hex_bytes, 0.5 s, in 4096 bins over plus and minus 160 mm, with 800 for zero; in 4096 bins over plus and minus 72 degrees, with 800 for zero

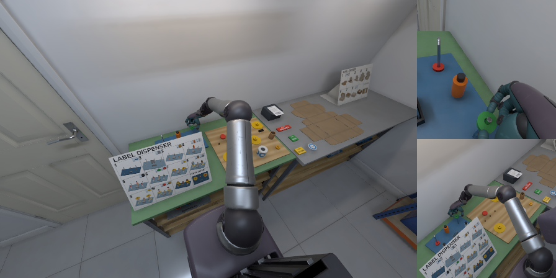R -111 672 698, -13 96 -25, -86 1 50, 16, tips 17 25 107, 18 67 108, 7 45 65, -10 43 57, -21 41 52. Base. Camera 763, 0 75 67, 100 0 0

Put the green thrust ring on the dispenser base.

714802B13800800800FD0800800800800800800800800800800800800800800800800800800
